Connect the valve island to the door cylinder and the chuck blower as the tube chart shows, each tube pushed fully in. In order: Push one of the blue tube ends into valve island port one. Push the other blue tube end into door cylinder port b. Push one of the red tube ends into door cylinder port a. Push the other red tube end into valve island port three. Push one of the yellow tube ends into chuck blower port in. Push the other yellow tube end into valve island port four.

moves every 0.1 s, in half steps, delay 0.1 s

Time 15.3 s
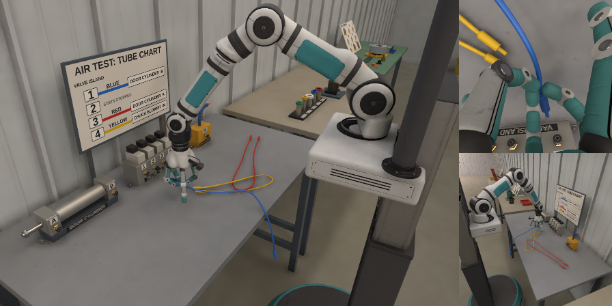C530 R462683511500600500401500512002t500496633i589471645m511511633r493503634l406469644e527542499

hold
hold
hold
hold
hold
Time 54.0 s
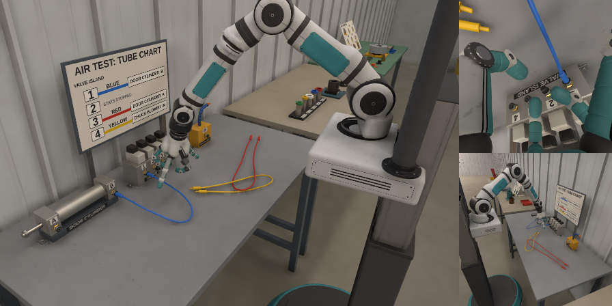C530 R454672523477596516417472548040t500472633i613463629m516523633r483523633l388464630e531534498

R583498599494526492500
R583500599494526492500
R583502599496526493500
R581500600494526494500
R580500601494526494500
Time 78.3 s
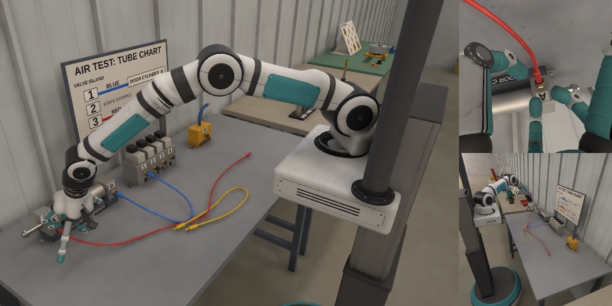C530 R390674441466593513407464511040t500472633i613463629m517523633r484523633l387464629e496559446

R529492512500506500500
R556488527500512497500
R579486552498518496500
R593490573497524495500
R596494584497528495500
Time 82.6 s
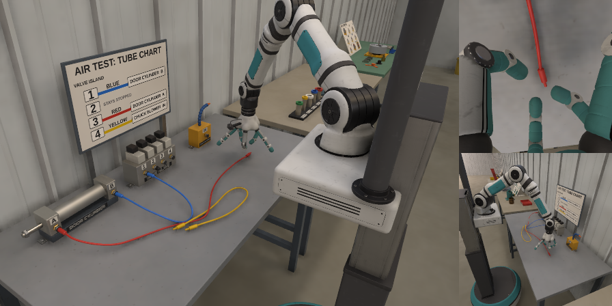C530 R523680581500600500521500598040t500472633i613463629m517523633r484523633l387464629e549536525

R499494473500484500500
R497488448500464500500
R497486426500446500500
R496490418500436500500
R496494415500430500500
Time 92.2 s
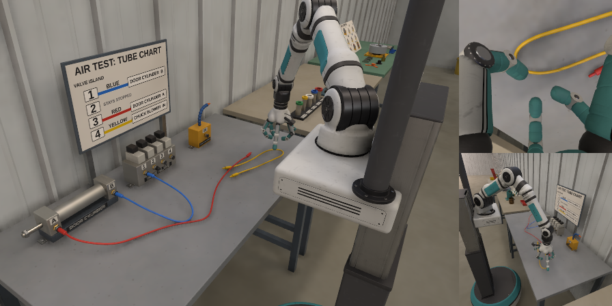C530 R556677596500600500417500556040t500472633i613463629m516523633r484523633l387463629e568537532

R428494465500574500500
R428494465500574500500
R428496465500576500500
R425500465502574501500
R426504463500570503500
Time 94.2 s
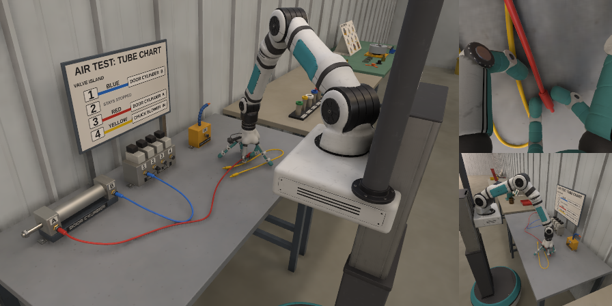C530 R525696582500600499526500597040t500473632i613463629m516523633r484523633l387463629e547547532

hold
Rt500499501
R500500497
R497504495
R496506492t500501501m499498500r501498500
R495506493t500503502m497496500r503495500
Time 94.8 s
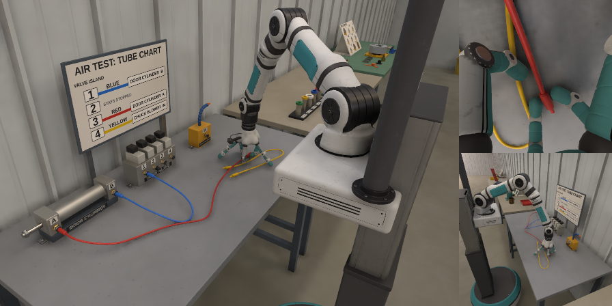C530 R524696581500600500526500597039t500473631i613463629m516523633r484523633l387463629e547547532

Rt500503502m497496500
Rt500502502m497496500r504495500
R501502498t500503501m497496500r503496500
Rt500503501m497496500r504496500
Rt500499501m497496500r504495500
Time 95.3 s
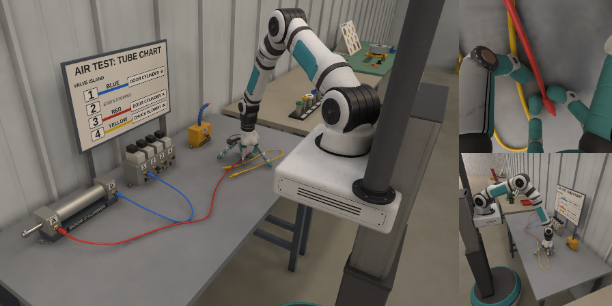C530 R524697580500600499525501597027t500478632i613463629m513518633r488517633l387463629e546548532

Rt500498500m496496499r504495499
Rm496495499r504495499
Rm496496499r504496499
Rm496496500r505496500
Rm495496499r505496499
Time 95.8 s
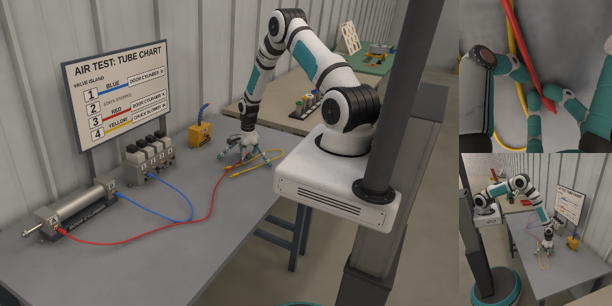C530 R524697581500600500526500597020t500477632i613463629m511512633r490510633l387463629e546548532

R501502496500502500500m495496499r506496499
R501504496m494496499r506496500
Rm494496499r507496501
Rm494496498r508495500
Rm492495499r505500498
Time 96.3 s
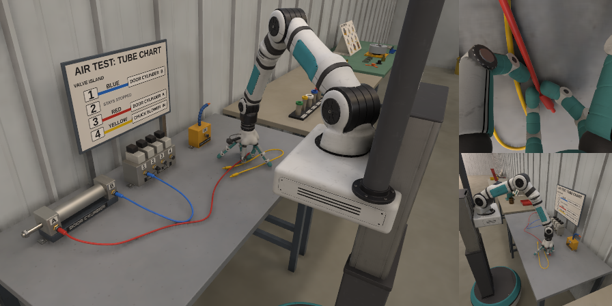C530 R524696581500600500526500596015t500476632i613463629m510508635r491505635l387463629e547547532

Rm491495500
Rt500504498m493498495r507498496
Rt500512493i496501504m490492489r513492491l502501502
Rt500518487i494502505m486487483r517486484l505502505
Rt500517487i494502505m484487482r517486483l508503507
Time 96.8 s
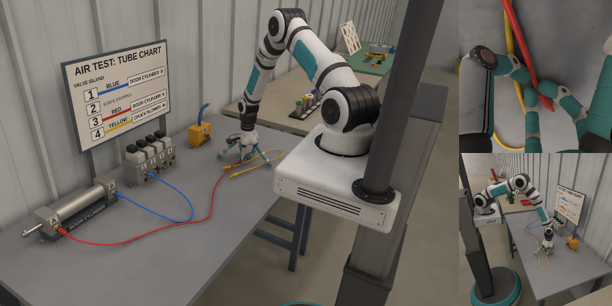C530 R524696581500600500526500596011t500480631i612464630m510505634r492502634l388464630e546548532

Rt500511492i494502505m483489484r516488485l508502506
R503496497t500511493i494502505r516489486l507502505
R503488497m483488485
R503476497t500511492i494502505m483487485r514493489l506502505
R501464498t500511492i494502504m482486486l506502504
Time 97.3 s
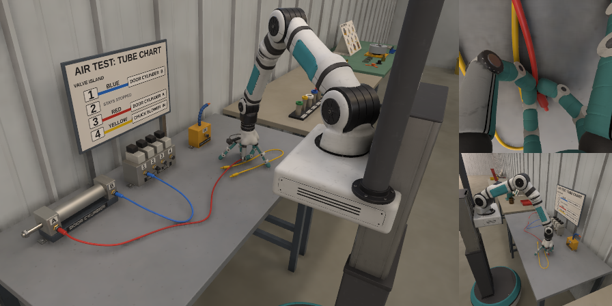C530 R524696581500600500526500596005t500487628i605466636m509502633r495494630l396466636e547547531

R501452498t500508495i494502504m484489490r513496492l506502504
R501450498t500506497i494502504m486492492r511498495l506502504
R501466498t500505497i494502503m487493492r511499495l506502504
Rt500506496i496501502l504501502
Rl501500500
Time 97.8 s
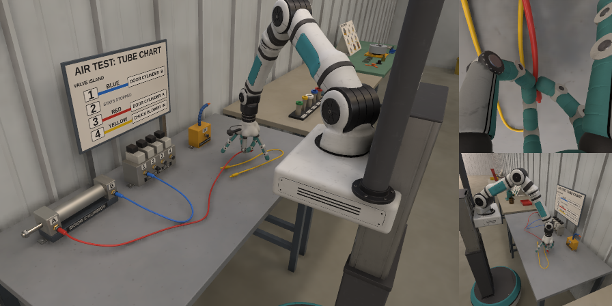C530 R524686581500600500526500596005t500486631i596469642m508501636r494494632l404469643e548539528

Ri497501501
Rm487492490l501501501
R501504498i497501501l503501501
R501520498i497501501l502501501
R501536498l501500500
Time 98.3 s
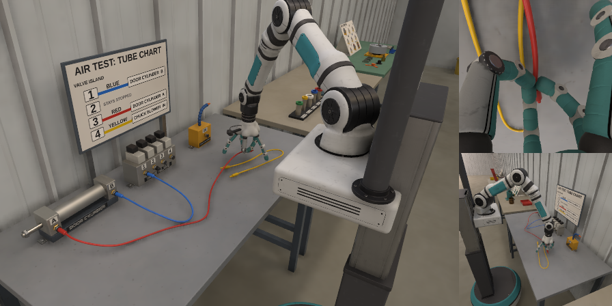C530 R524687581500600500526500596005t500486631i590471644m508501636r494494632l408470644e548540528

R503540497l502501501
R501532498
R501516498
Rr511498493
Rt500508494m486490488r512496492
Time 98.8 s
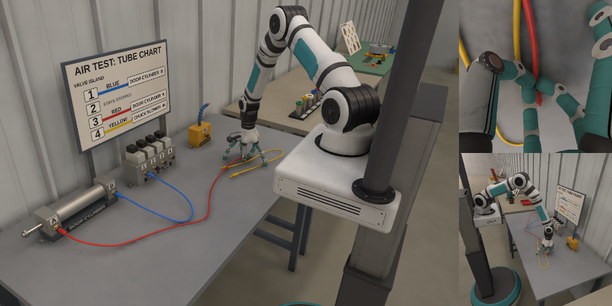C530 R524694581500600500526500596005t500486631i589471645m508501636r494494632l409471645e547546531

Rt500510492m485489486r514495490
Rt500512491m484488484r514494488
Rr511492488l501500500
Rt500509492i504499499m487492487r508495490l498499499
Rt500508497i508497496m491498492r503502496l491497495
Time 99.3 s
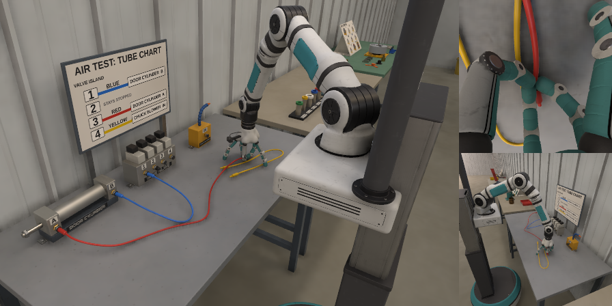C530 R524694581500600500526500596004t500486631i589471645m508501636r494494632l409471644e547546531

R501496496t500502501i515495492m498507496r496511500l481494488
R501484496t500502502i519494487m498507497r496511501l483494488
R501462498t500498502i516495487m499508496r495513501l487496489
R501444498t500493502i509497492m501509496r495514501l496499496
R501438498t500490501i504499496m505509498r497515501l496499496
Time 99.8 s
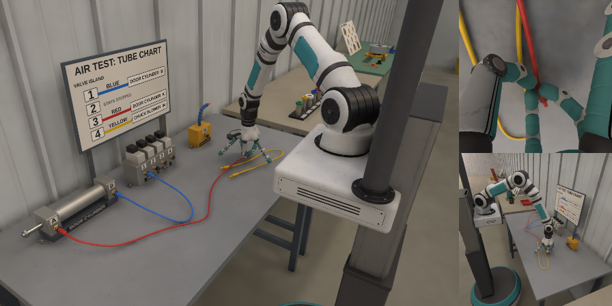C530 R524688581500600500526500596013t500486633i609464632m508512632r489510632l392465633e548541528

R501442498t500489500i504499496m507508501r497511501
R501460498t500490500m507508502r496508501l494498494
Ri502499498
R501498498t500496500l494498494
R500498500m501501500l496499496
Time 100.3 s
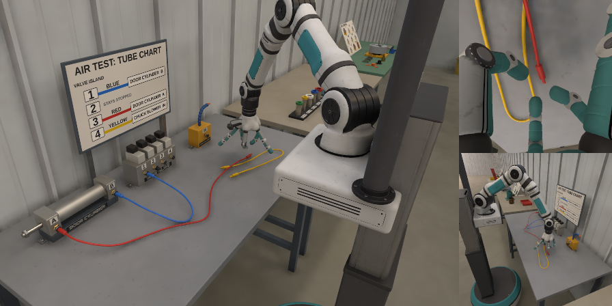C530 R524679580500600500526500596038t500473633i610464632m516522633r484522633l391465632e550535525

Ri504499496l496499496
hold
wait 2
R509524505500508500500
R514550512500514500500
R513564509500514500500
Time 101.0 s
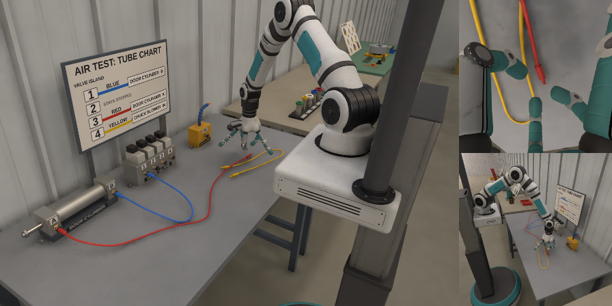C530 R525683581500600499530500595040t500472633i610464632m516523633r484522633l390465632e549536526

R508560506500510500500
R506548502502506501500l496498496
R503532500
R503514497
R501502498l499500499
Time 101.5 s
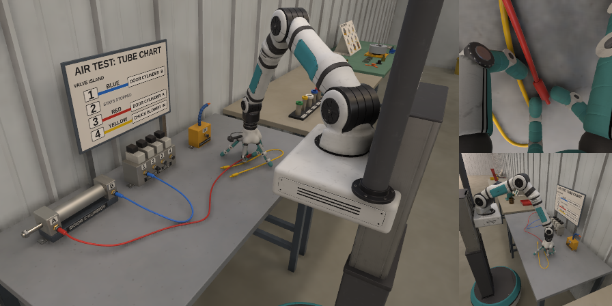C530 R526696583500600499536501593040t500472632i610464632m516523633r484522633l388463630e548547532

hold
hold
R493502489l498499498
R487502481501502498500
R482504474l498499498
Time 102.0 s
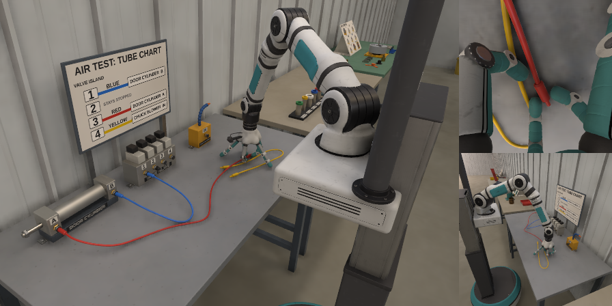C530 R525696582500600500536500593038t500474631i610464632m516523633r484522633l388464630e548547532

R482504474
R490504481t500496504
Rt500494505
hold
Rt500496505i503499497m499498500r501498500
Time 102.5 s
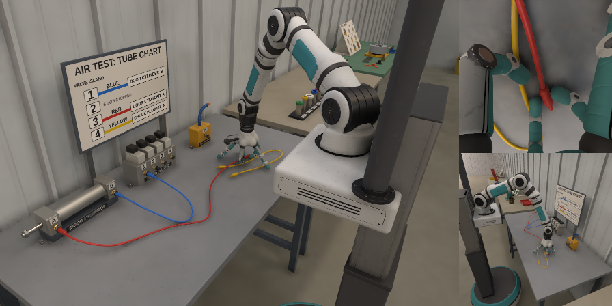C530 R523696579500600500537500593037t500477630i610464632m516523633r484522633l387463629e546547531

R500504494t500501504m497496500r503496500
Rt500501503m497496500r503496500
Rt500501503m497496500r503496500
Rt500501503m497496500r503496500
Rm500500499r503496500
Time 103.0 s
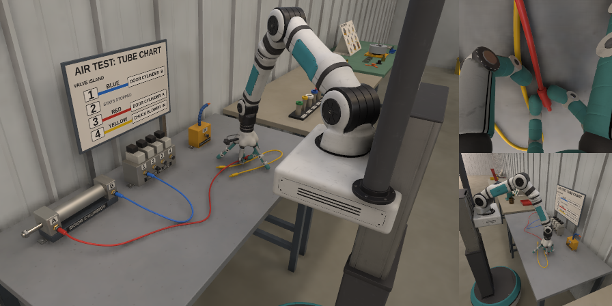C530 R523696578500600499537500593027t500480630i610464631m513518633r487518633l387463629e545547531

Rt500496502m500501499r504495499
Rr504495499
Rr504496499
Rr504496500
Rt500497503r504496499
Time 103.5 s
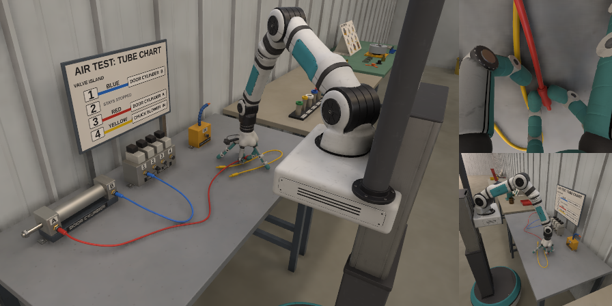C530 R523696578500600500537500593024t500479629i611464631m514518632r490512633l387463629e545547531

Rr504496499
Rr505496499
Rr505496499
Rr505496500
Rr505495501
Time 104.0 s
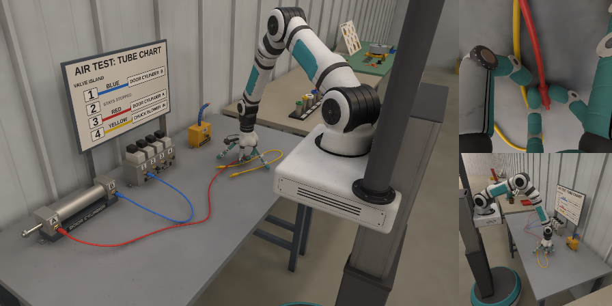C530 R523696578500600500537500593020t500479630i611464631m515518632r493507633l387463629e545547531

Rr505495500
Rr505495499
Rr502500499
Rt500503500i501500499m496496497r504498496l502501502
Rt500509496i498501501m492491494r507493491l504501504
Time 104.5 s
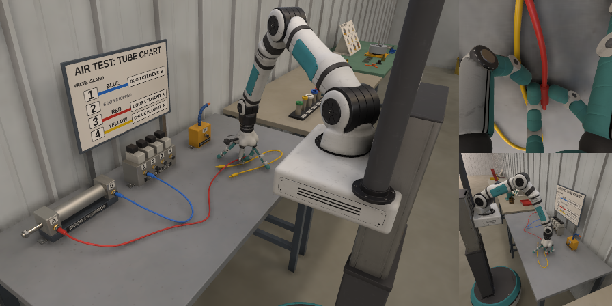C530 R523696578500600500537500593016t500479630i611464631m515519632r497501634l387463629e545547531

Rt500514491i496501504m489487489r511488485l507502506
Rt500514491i495502504m489487488r511489487l507502506
Rt500512492i494502505m489488489r511491490l507503506
Rl506502505
Rt500512491m488488489r511491489l506502505
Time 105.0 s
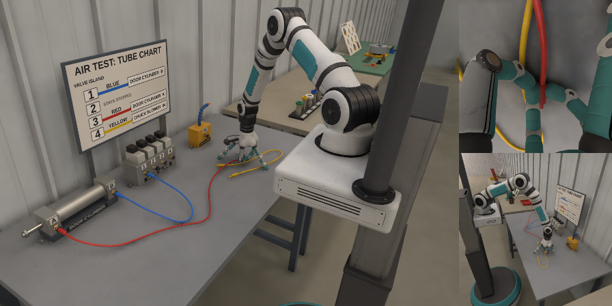C530 R523697578500600500537500593010t500485628i608465634m514513631r499496629l393465635e545547531

Rt500514490i493503506m487487488r511490487l506502505
hold
Rm487487487l506502505
Rt500514489i493502505
Rm486487487
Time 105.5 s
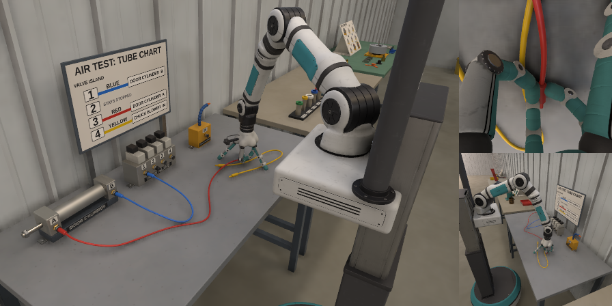C530 R523697578500600500537500593009t500486629i607466635m513513632r499496630l395466636e545547531

Ri493502505r512490486
Ri494502505m486487486
Rt500515489
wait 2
Rt500515488i494502505m486486486
hold
